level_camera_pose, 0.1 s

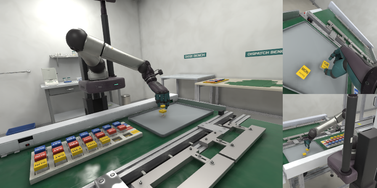R 96 223 723, 0 100 0, 62 0 -78, 21, tips 15 22 125, 15 72 125, 6 43 74, -10 40 66, -22 39 60. Base. Camera 286, -2 21 98, 100 8 0
R524556431500600500562500422021t500500500i500500500m500500500r500500500l500500500 B500500500

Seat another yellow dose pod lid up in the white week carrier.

R524559431500600500563500423025t500497500i500503500m500500501l501500499
